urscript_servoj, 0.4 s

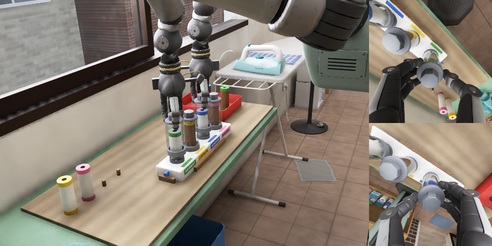R joints 115 12 -123 106 -57 16 -125, 486 -46 1006, 1 0 -100, 59 -81 0, 47, tips 0 -32 144, 23 24 146, 0 33 147, -23 24 146. L joints 113 28 -122 112 -63 11 118, 488 135 1008, 1 -1 -100, -60 80 -2, 47, tips 0 32 144, 23 -23 145, 0 -33 147, -23 -24 146. Torso joints 807. Base. Camera -44 979 1424, 47 -79 -39, -87 -49 -6
servoj([2.0106, 0.2163, -2.1534, 1.8524, -0.9954, 0.2757, -2.1838]) # right
rq_move(160) # right
set_thumb([0.000, -0.032, 0.144]) # right
set_index([0.023, 0.024, 0.146]) # right
set_middle([0.000, 0.033, 0.147]) # right
set_ring([-0.023, 0.024, 0.146]) # right
servoj([1.9803, 0.4895, -2.1250, 1.9529, -1.0989, 0.1984, 2.0591]) # left
rq_move(159) # left
set_thumb([0.000, 0.032, 0.144]) # left
set_index([0.023, -0.023, 0.145]) # left
set_middle([0.000, -0.033, 0.147]) # left
set_ring([-0.023, -0.024, 0.146]) # left
set_torso([0.807])
set_base([0.000, 0.000, 0.0000])

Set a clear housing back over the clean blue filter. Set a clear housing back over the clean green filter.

servoj([1.9900, 0.2126, -2.1632, 1.8494, -0.9845, 0.2524, -2.1844]) # right
rq_move(190) # right
set_thumb([0.000, 0.003, 0.130]) # right
set_index([0.023, 0.008, 0.141]) # right
set_middle([0.000, 0.005, 0.139]) # right
set_ring([-0.023, 0.006, 0.140]) # right
servoj([1.9588, 0.4879, -2.1332, 1.9480, -1.0860, 0.1745, 2.0552]) # left
rq_move(190) # left
set_thumb([0.000, -0.002, 0.130]) # left
set_index([0.023, -0.007, 0.140]) # left
set_middle([0.000, -0.005, 0.139]) # left
set_ring([-0.023, -0.007, 0.141]) # left
set_base([0.000, 0.000, -0.0001])
